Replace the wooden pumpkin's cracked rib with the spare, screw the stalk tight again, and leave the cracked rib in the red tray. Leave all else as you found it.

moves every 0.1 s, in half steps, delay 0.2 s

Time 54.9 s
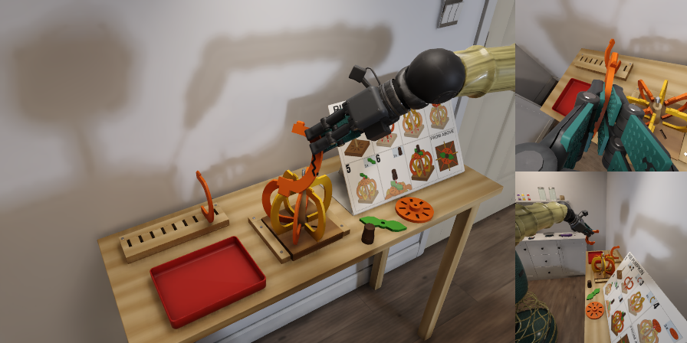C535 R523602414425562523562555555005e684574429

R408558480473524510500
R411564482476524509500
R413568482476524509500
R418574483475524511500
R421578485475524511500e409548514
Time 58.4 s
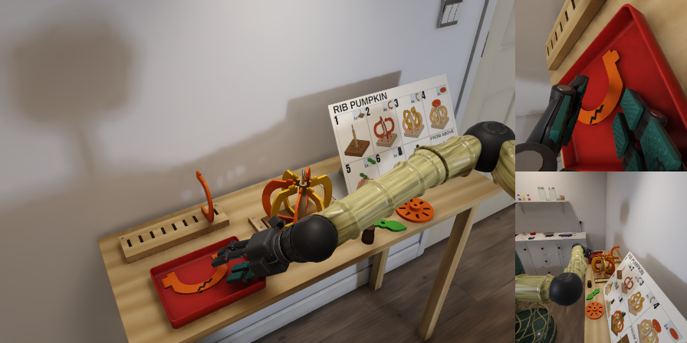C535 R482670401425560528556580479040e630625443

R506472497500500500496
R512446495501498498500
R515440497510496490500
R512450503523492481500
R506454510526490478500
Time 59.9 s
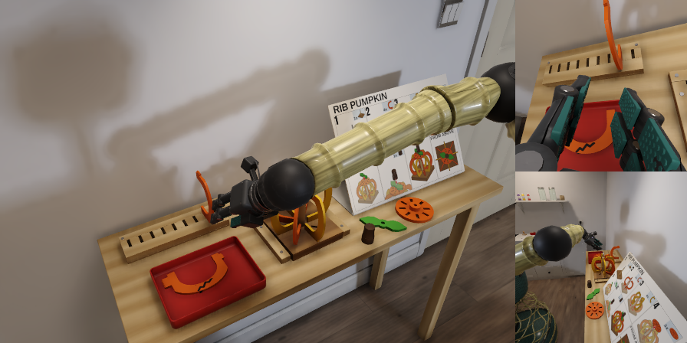C535 R481642414448568552585544527036e621585430

R482484540526490478500
R479492541527490476500
R478498543526492478500
R480506539525492480500
R483510534524492482500
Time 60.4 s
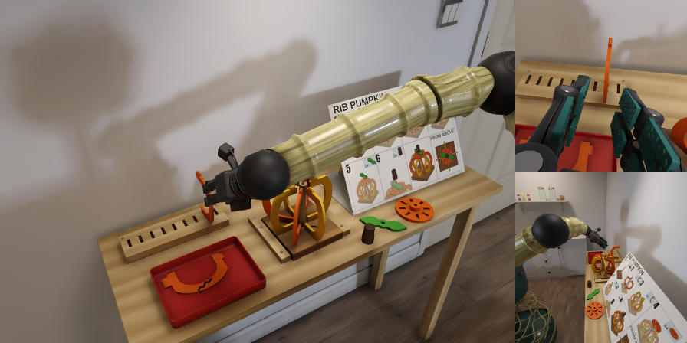C535 R475639426457563564589517543036e613578424

R489510524518494485500
R493508512512498491500
R497504505
hold
hold
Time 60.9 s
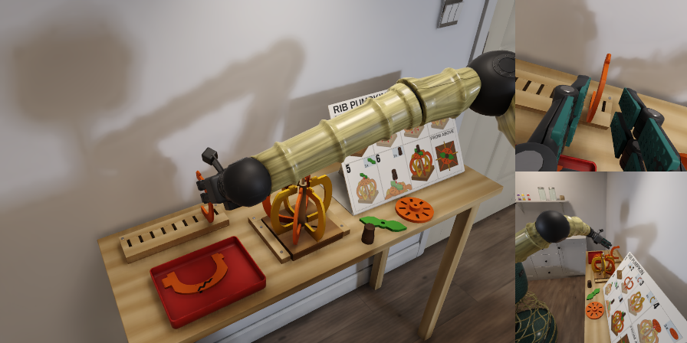C535 R473641432462558572588500548036e608577420

hold
R487520518499498502490
R475540539
R475546543
R480532530
R492514514
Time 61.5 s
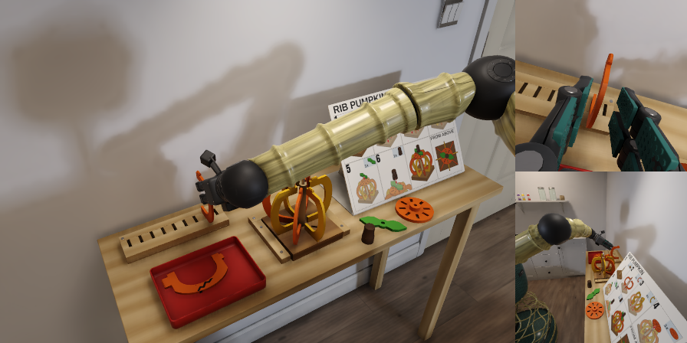C535 R469647437461559571588501548026e605582422

R498504503
hold
hold
R500500500500500500474
hold
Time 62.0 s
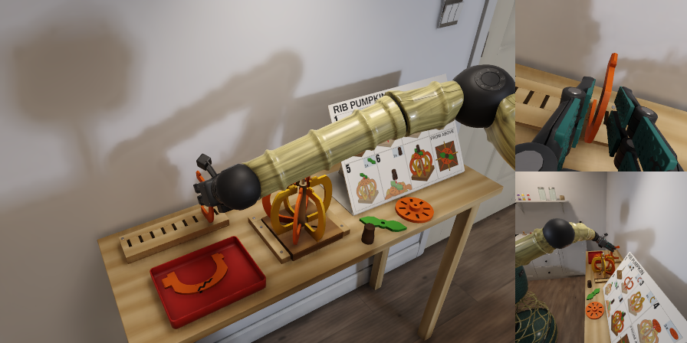C535 R468650440460558571588501548026e604584422

hold
hold
hold
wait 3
R498476499
R498454499
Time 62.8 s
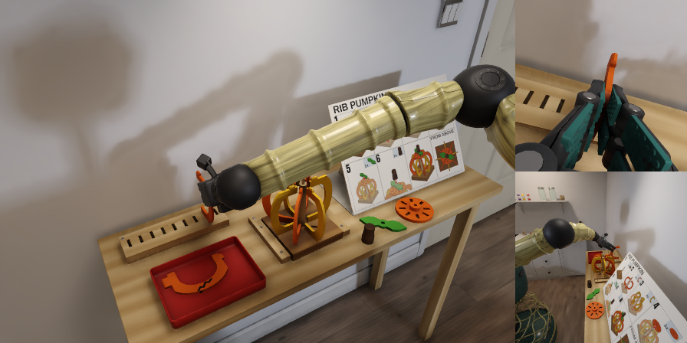C535 R468650440460558571588501548005e605584422

R501450498
R501460498
R500480500
hold
R500498500
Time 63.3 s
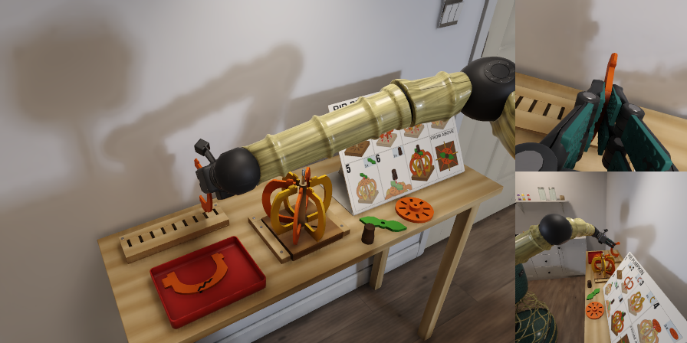C535 R468640440461558571588501548005e606579421

hold
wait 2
R517476491500494500500
R536450481500488500500
R560430477500482500500
R573432473498480499500
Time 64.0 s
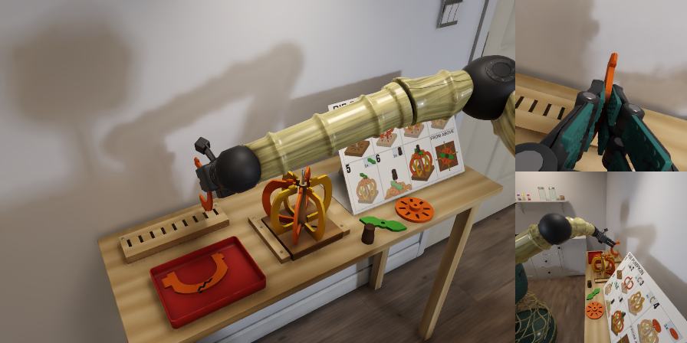C535 R470636439458558570586500551005e612576422

R583434472498480499500
R589436470498480499500
R592440472498480499500
R594446473498480499500
R596450477498480499500e622498512
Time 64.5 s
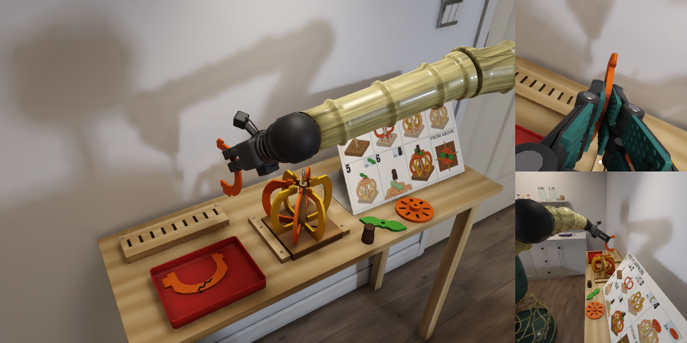C535 R491618431446558561575500566005e641567426

R598454478498478499500
R602460483498478499500
R606466485500480500500
R609478491500480500500
R610490496499478497500
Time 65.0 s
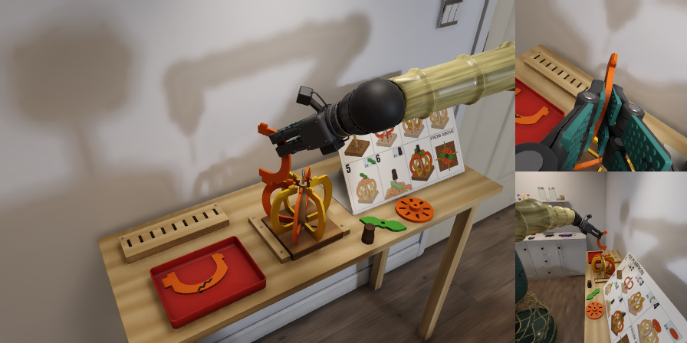C535 R518606425435558550561501579005e676568427

R607510506498478499500
R600532514498480499500e625578500
R581560523498480499500
R558582531498478499500
R525600528498478499500
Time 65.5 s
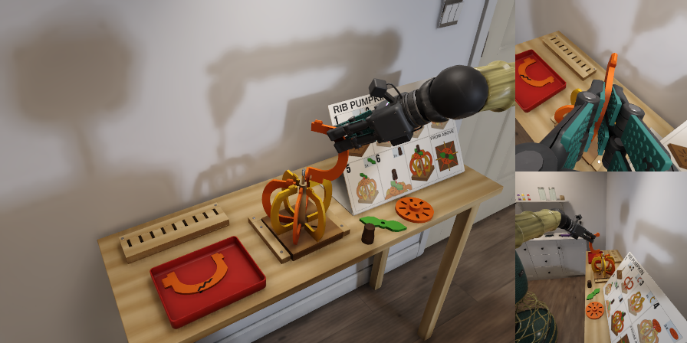C535 R547608426427558537545500589005e709585427

R498604524498480499500
R476602518501484498500
R467590513501486498500
R472566509500492500500e475526520
R481542505e482522515
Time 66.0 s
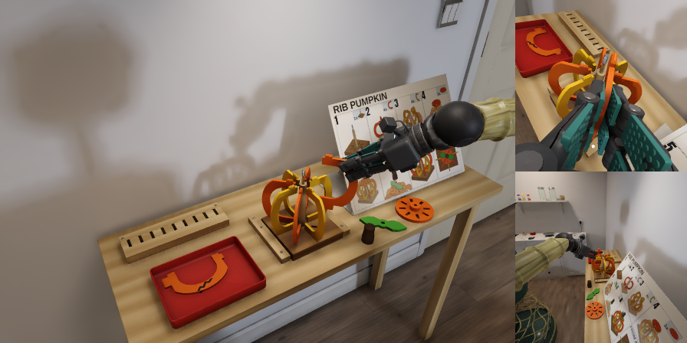C535 R549634433422559523528500596005e713599431

R493518500
R498504499
hold
R498500499
hold
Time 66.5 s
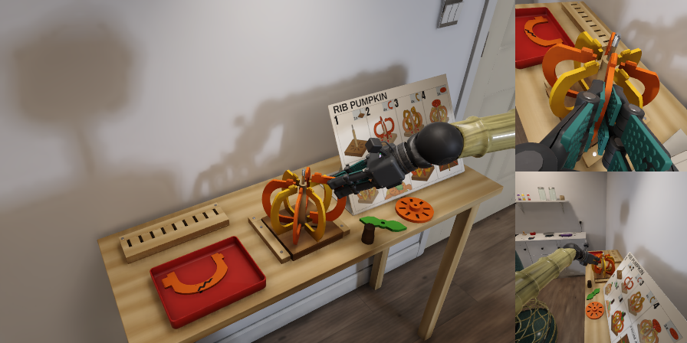C535 R546642434422558521526500597005e711602433

hold
R498504499502500501500
R497510498
R497514498
R498514499
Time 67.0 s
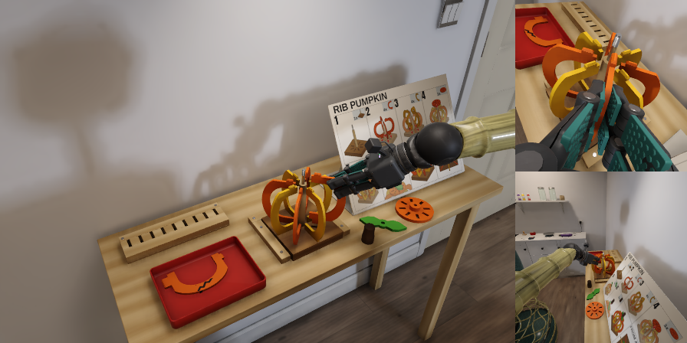C535 R545643434421558521526500597005e710602433

R498514499
R498516499
R498520499
R497524501
R500512500
